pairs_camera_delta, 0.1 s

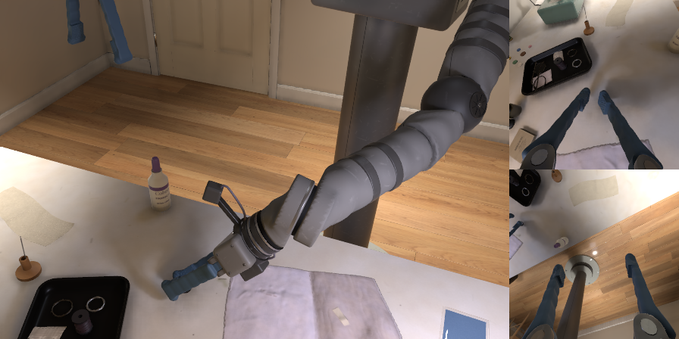R -283 -224 833, -2 80 59, -78 -38 50, 124. L -121 181 728, -76 50 42, 34 -24 91, 18. Camera 607, 1 -80 -59

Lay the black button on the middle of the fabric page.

R: position x=+0 y=+0 z=+0 | L: position x=+5 y=-4 z=+11 rotation rx=-0.1 ry=+0.1 rz=-0.1 grip=+1
